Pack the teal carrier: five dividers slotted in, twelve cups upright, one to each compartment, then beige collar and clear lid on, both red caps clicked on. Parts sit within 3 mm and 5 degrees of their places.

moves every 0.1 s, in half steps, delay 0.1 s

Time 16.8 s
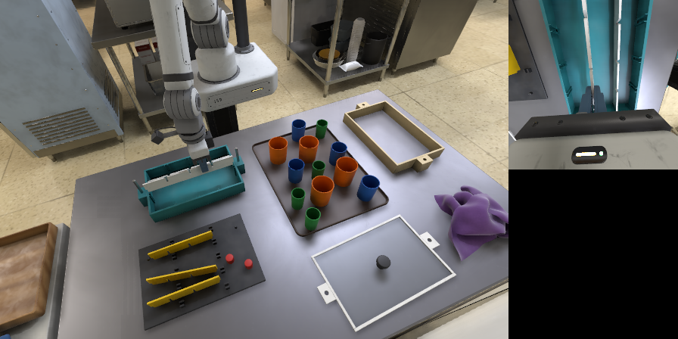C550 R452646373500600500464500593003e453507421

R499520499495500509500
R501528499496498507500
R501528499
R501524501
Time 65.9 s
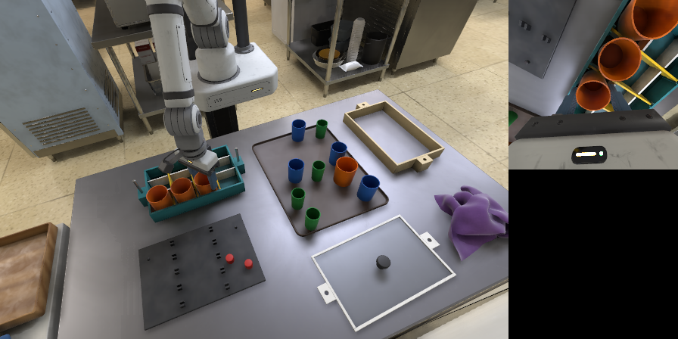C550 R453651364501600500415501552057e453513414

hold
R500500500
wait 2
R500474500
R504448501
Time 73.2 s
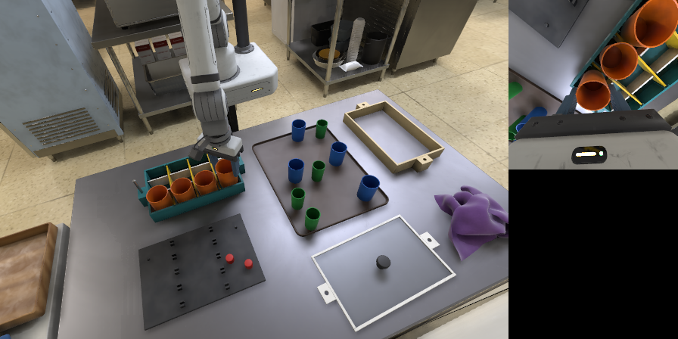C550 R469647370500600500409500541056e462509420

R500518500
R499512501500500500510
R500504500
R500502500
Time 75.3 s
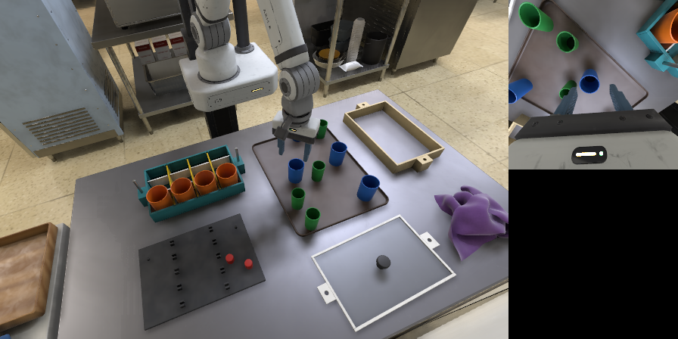C550 R519639375499600500409499541061e487510427

hold
hold
hold
R501518499
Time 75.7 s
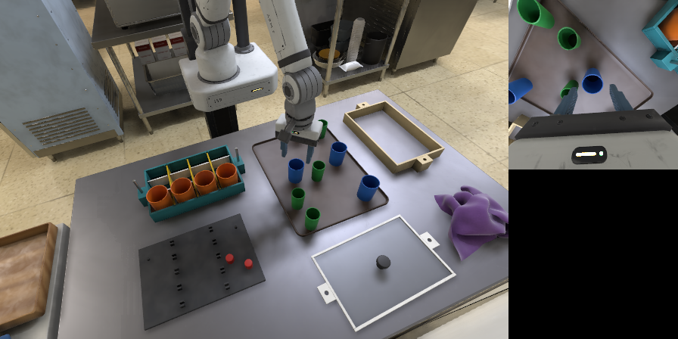C550 R520640375500600500409500541061e488511426

R501536499
R501548499
R501546499
R500536500
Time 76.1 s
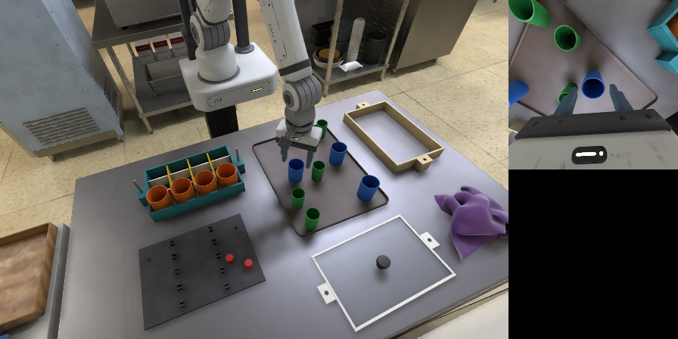C550 R520646375500600500409500541061e490514423

R500526500
hold
hold
R500500500
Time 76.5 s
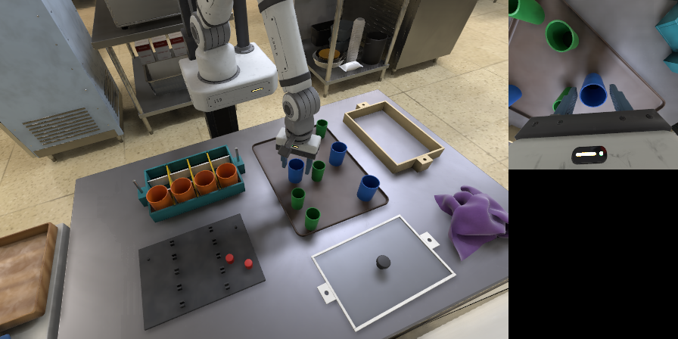C550 R520652375500600500409500541061e492517420

R500500500500500500472
hold
hold
hold
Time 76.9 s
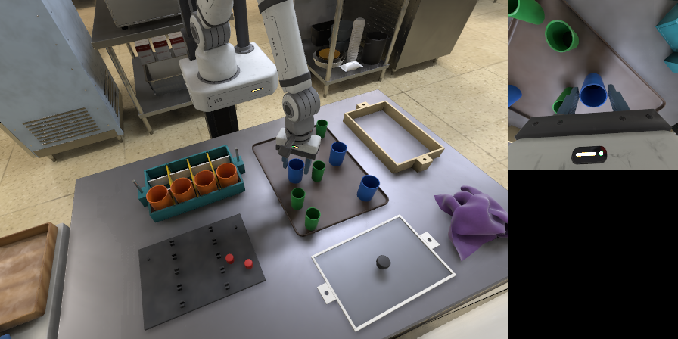C550 R520652375500600500409500541050e492517420

hold
hold
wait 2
R500476500
R496448502
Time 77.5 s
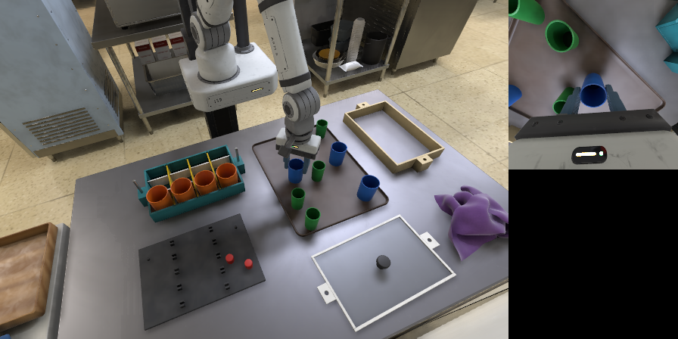C550 R520652375500600500409500541046e492517420

R476416500500498500500
R446404497
R409416494500496500500
R379442491500496500500
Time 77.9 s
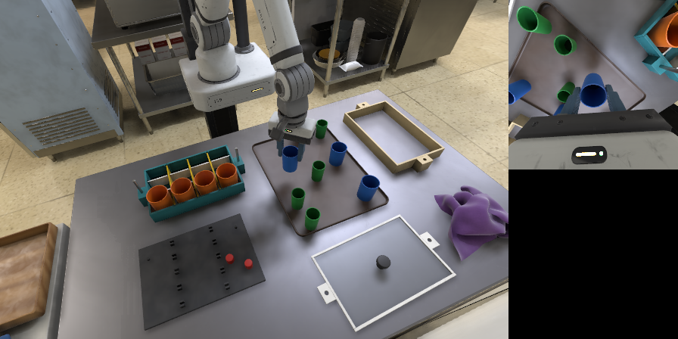C550 R513635374501600500408500540046e485509427

R361470491501496501500
R356486490500496503500
R354496490500494503500
R354498490499494501500
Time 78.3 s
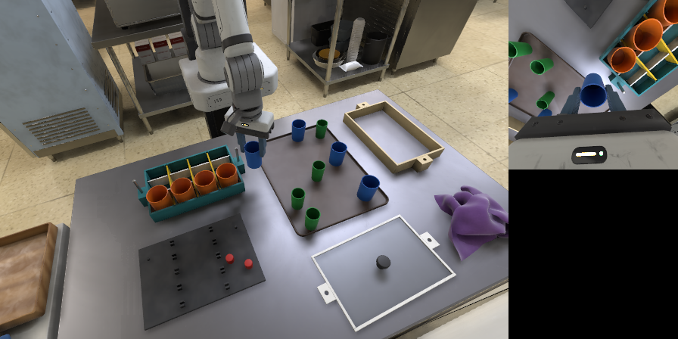C550 R486629372501600500407501537046e470502432

R354500490500494500500
R354500490500494503500
R354502490500494503500
R352502488
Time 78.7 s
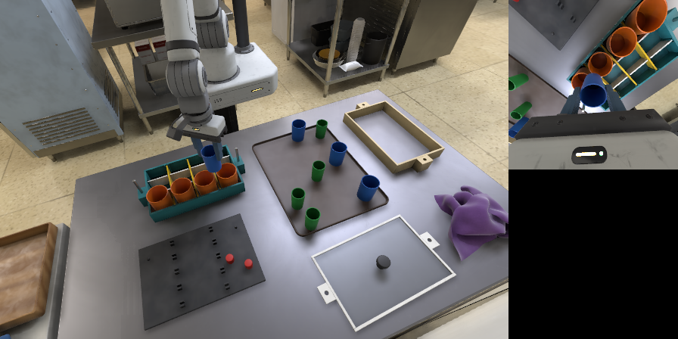C550 R457629370501600500406501533046e457501432

R352502489500496503500
R355504488500494503500
R366514491
R383526492500496500500
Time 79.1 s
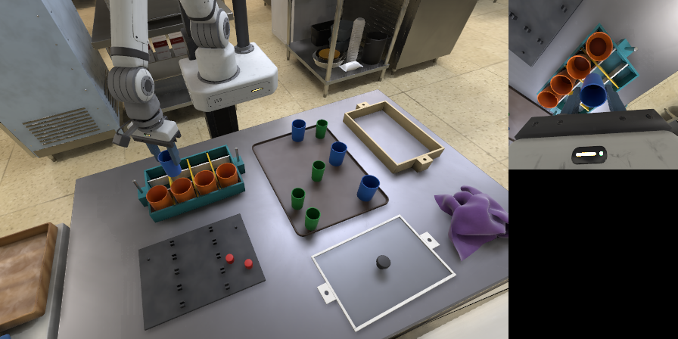C550 R428629367501600500405501530046e444503430

R427544494
R471554496
R499540499
hold
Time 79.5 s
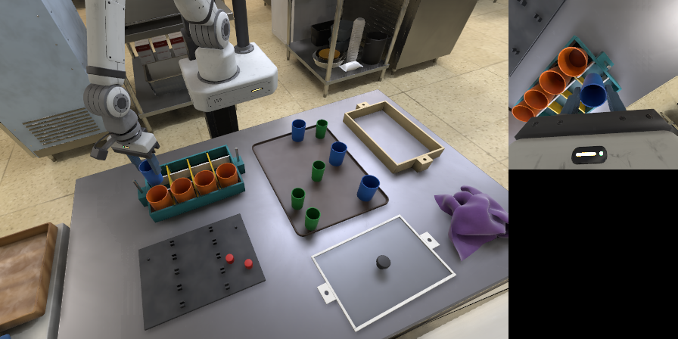C550 R416638366501600500404501529046e435508424

hold
hold
hold
R499518499
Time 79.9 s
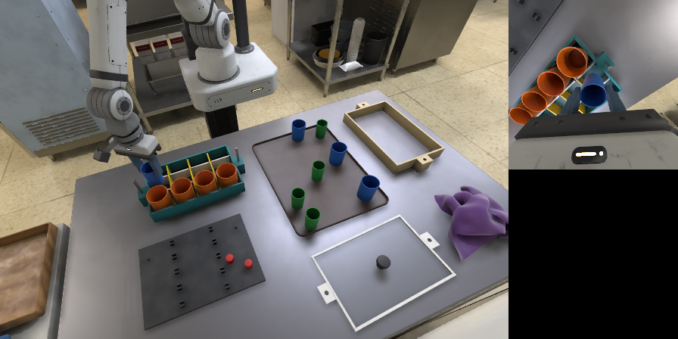C550 R416639366501600500404501529046e435509423

R500534497
R500548497
R501546499
R501538501
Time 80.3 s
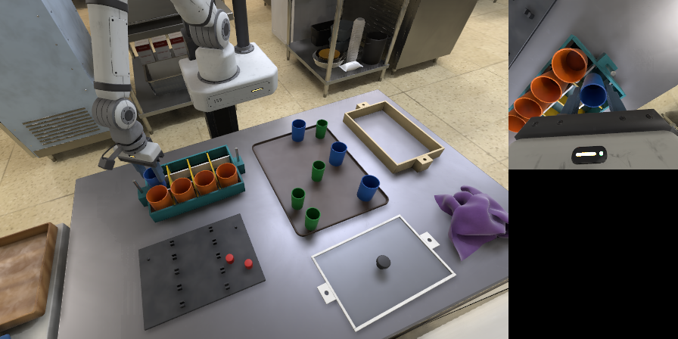C550 R416646365501600500404501529046e433512419

R500528500
R500520500
R500512500499500501510
R500506500499500501508
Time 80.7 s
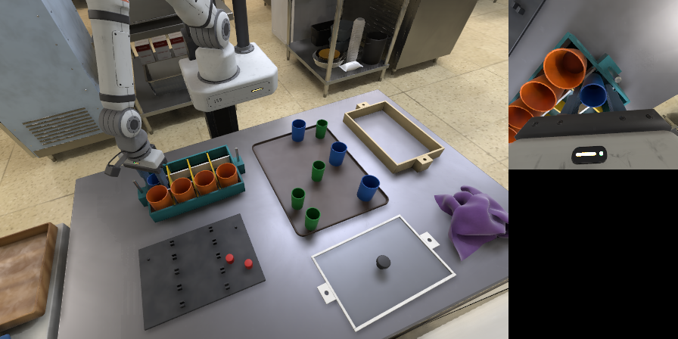C550 R416651365501600500404501529046e432516416

hold
hold
hold
hold
R500476500
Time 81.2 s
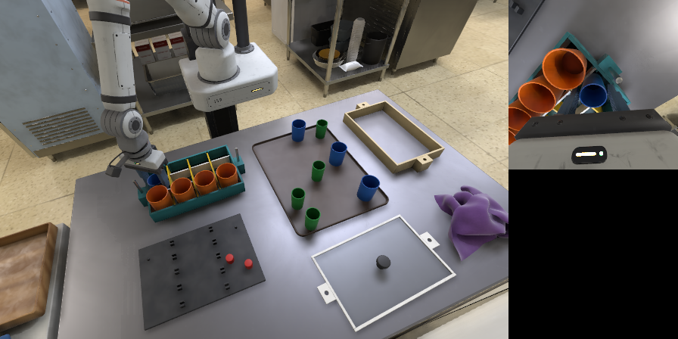C550 R416652365500600499404500529054e432516415

R503448503
R523420513
R550414526501500499507
R584434541
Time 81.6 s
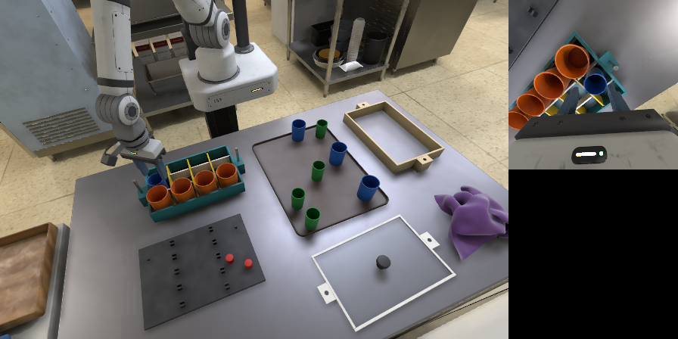C550 R419641367500600499404500529054e435510421

R611464553
R627486559
R630496562
R630500562
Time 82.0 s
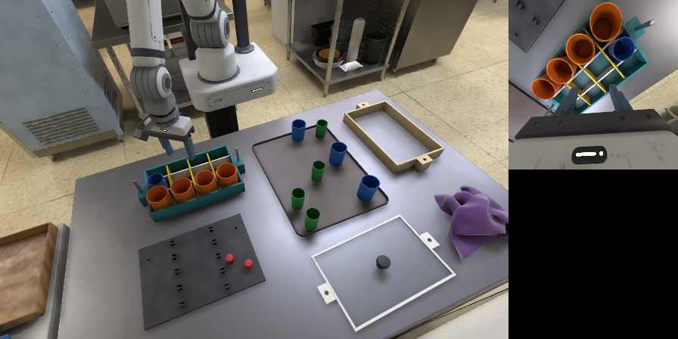C550 R441634378500600500404500529061e446501432

R631500563
R631500563
R631500563
R630502562
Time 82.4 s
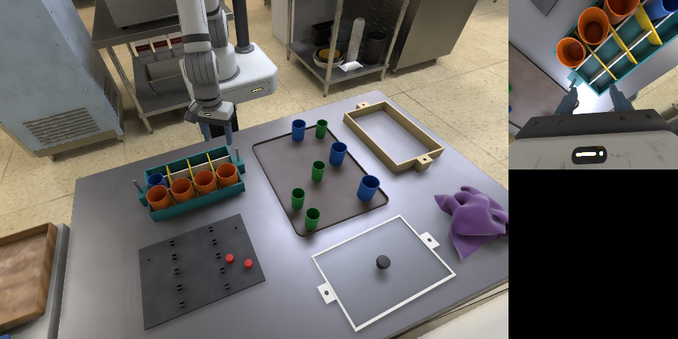C550 R466634391500600500404500529061e459497440

R630500562
R631500563
R632500562
R632502562
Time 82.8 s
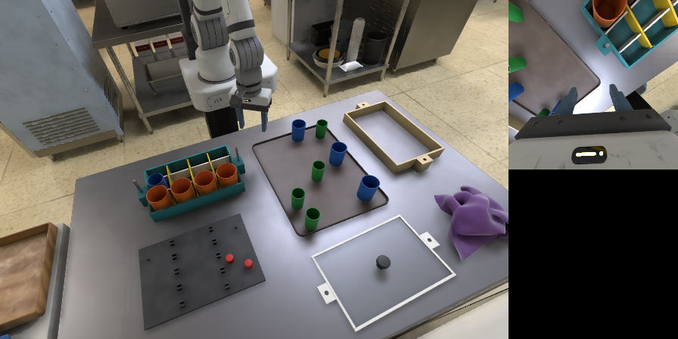C550 R492633404499600500404500529061e470495447

R630502562
R625506558
R615514554
R586530539
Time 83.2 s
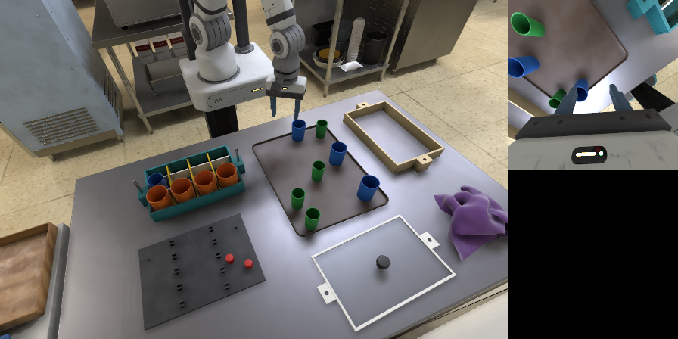C550 R517634416499600499404499529061e482496451

R551540524
R522530509
R509512502
hold
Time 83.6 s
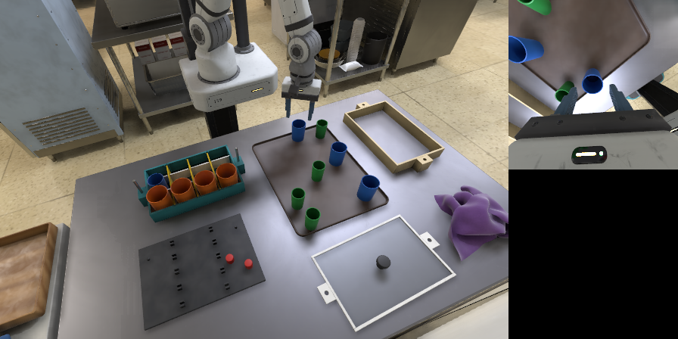C550 R527640421500600500404500529061e492500450

hold
hold
R500518500
R501536499
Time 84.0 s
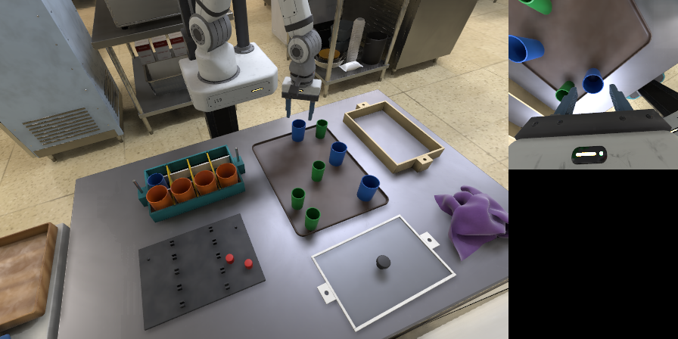C550 R527640421500600500404500529061e492500450

R501548499
R500546497
R497538500
R500526500
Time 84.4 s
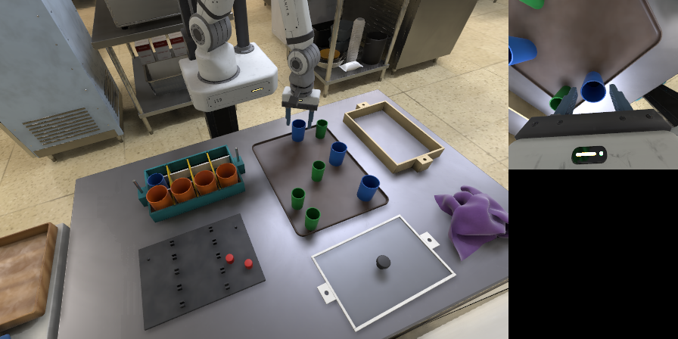C550 R527650421500600500404500529061e497505445

R501512501
hold
hold
R500500500500500500472
hold
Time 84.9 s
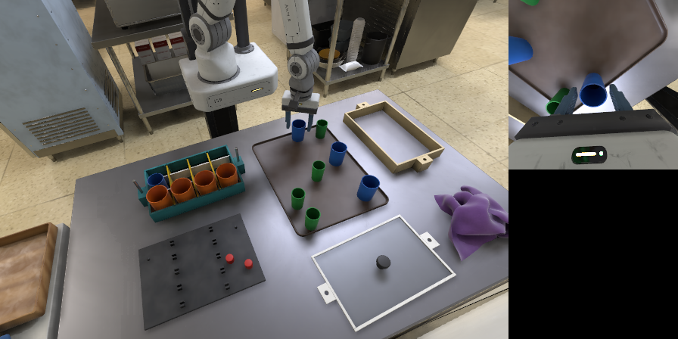C550 R527652421500600500404500529061e500507443

hold
hold
hold
hold
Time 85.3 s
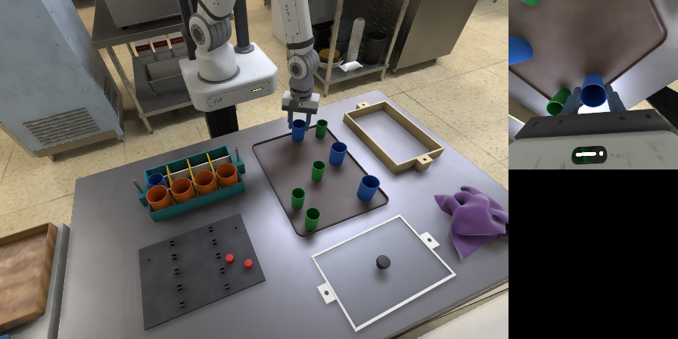C550 R527652421500600500404500529045e500507443

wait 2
R499472499
R496442499
R483406492
R465390485
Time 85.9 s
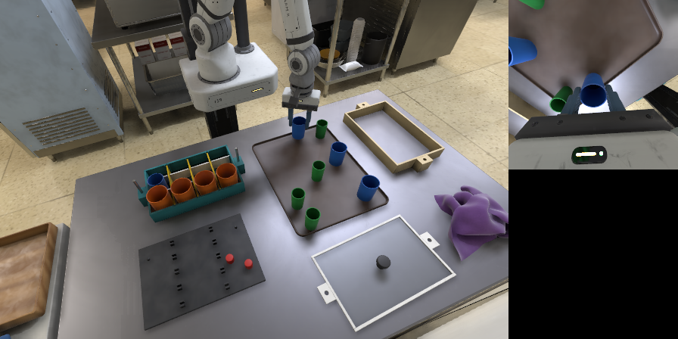C550 R527647420500600500404500529045e496504446

R431394466
R401416452
R378448439
R369472434
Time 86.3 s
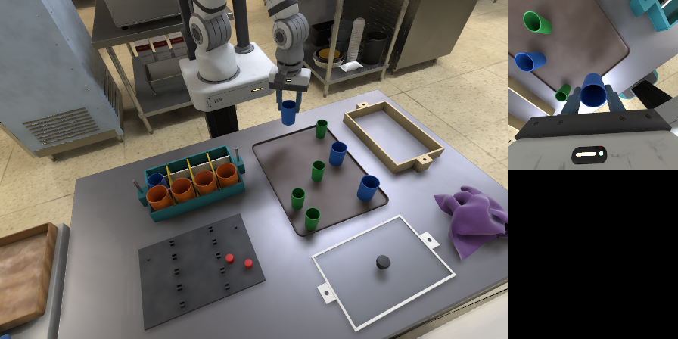C550 R515627414501600500404501529045e477493456

R364490433
R363498431
R362502433
R363502431
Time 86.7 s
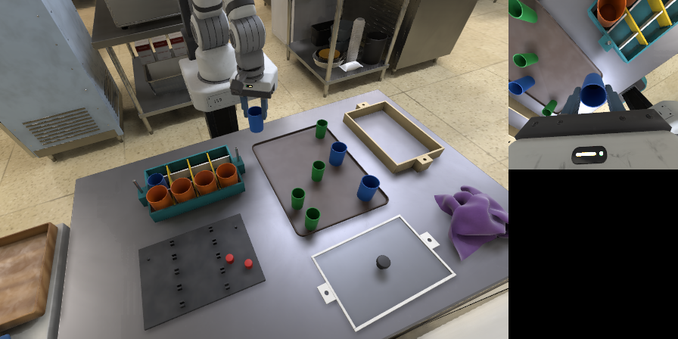C550 R488623401501600501404501529045e465492455

R363502431
R360502431
R360508431
R364520433
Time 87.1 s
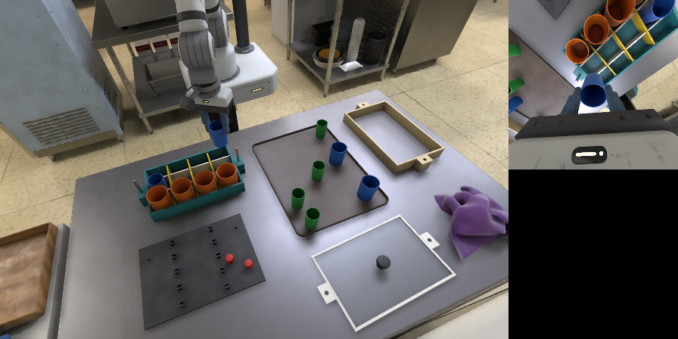C550 R461623387501600500404501529045e457494447

R376542438
R392562447
R427570464
R461564481
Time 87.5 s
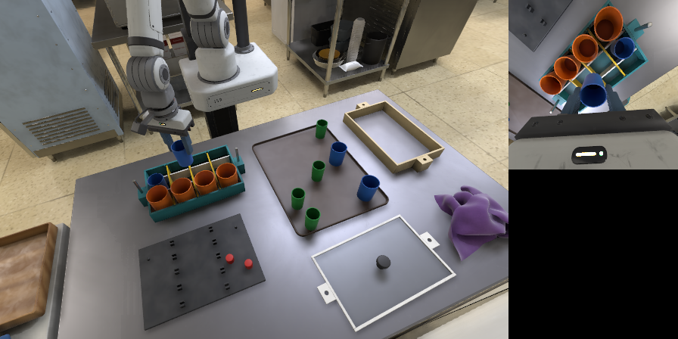C550 R437630374501600500404501529045e446500434

R487540494
R496518499
hold
hold
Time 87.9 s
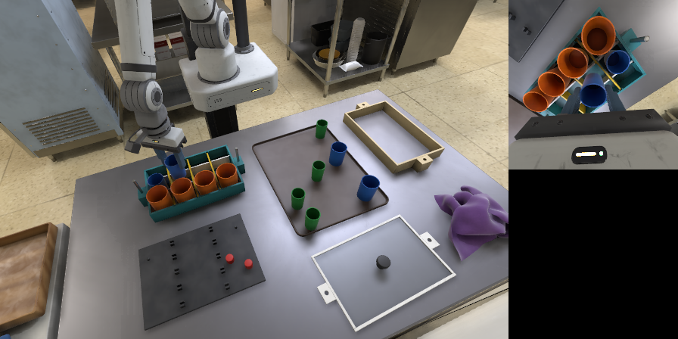C550 R432639372500600500404500529045e443505426

hold
R500518500
R500536503
R500548500
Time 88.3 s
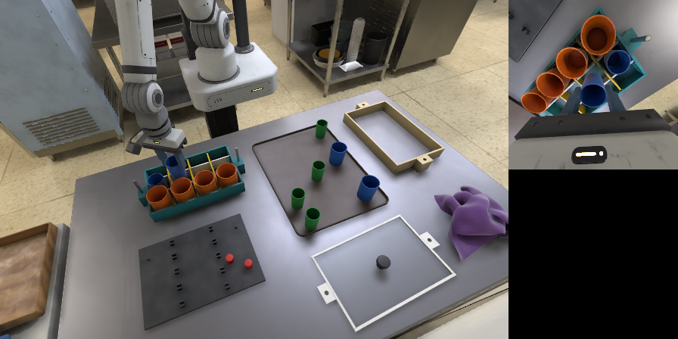C550 R432641372500600500404500529045e443506425

R500546500
R500538500
R500528500
R500518500
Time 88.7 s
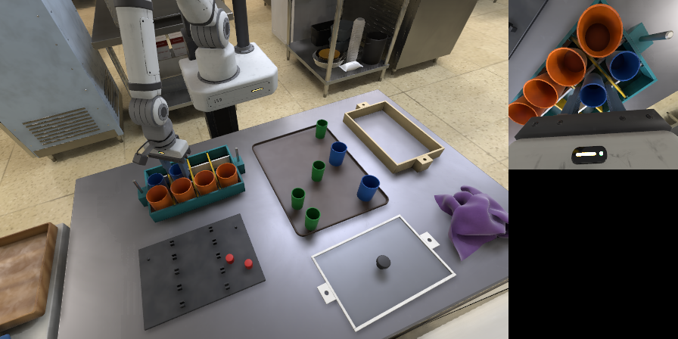C550 R432650372500600500404500529045e441510419

R500512500500498500510
hold
R500502500500500500500
hold
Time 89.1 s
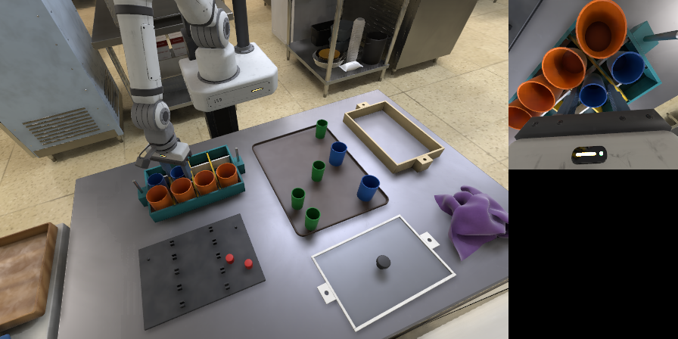C550 R432652372500600500404500528055e441512417

hold
hold
R499476501
R504448501
R526422504
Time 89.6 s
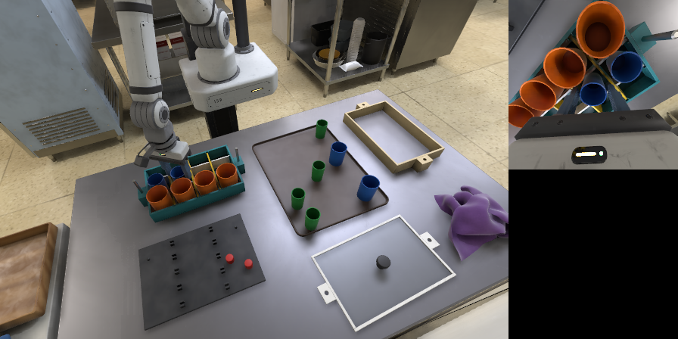C550 R431649372500600500404500528055e441511418

R554414508500500500506
R591432512
R621462517
R640488520
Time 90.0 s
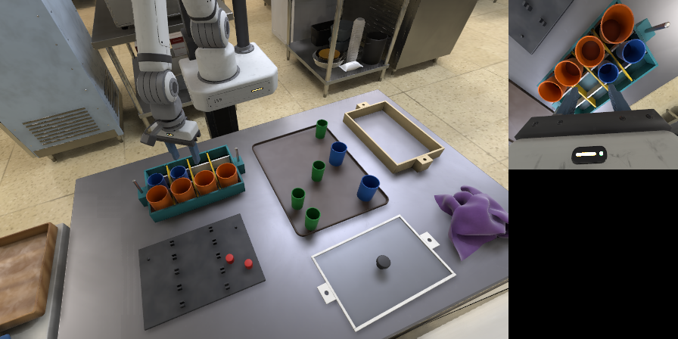C550 R445635374500600500404500528060e448502429

R644496519
R643500520
R643500520
R644502519
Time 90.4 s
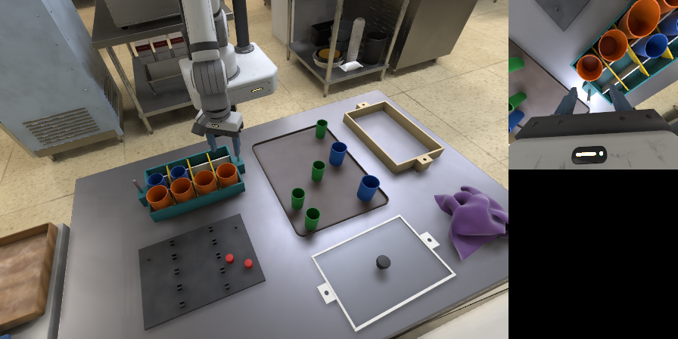C550 R473634378500600500404500528061e462500433

R646500520
R646500520
R644502519
R644502519
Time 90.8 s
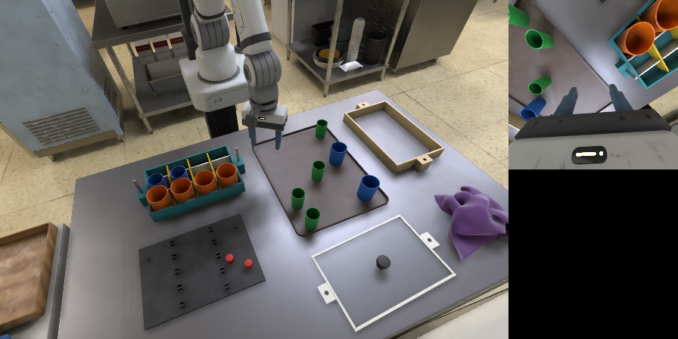C550 R502633383499600500404500528061e475501435

R644502519
R646500520
R644502519
R640508518
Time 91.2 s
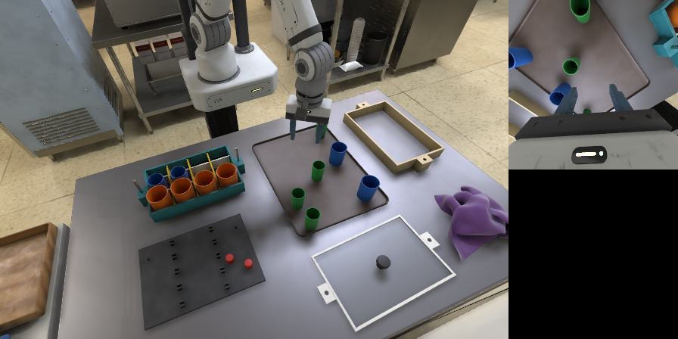C550 R531633387499600500404499528061e489505436

R627518517
R593530513
R556538507
R523528502
